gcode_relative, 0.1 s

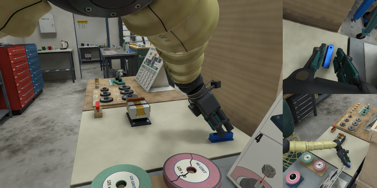R 934 -355 55, 52 -26 -81, -43 -90 1, 35. Camera 394 -668 357, 54 78 -30, 81 -58 -3

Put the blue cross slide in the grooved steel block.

G91 G1 X0.1 Y0.1 Z-3.5 A0.0 B0.0 C0.0 S34.5
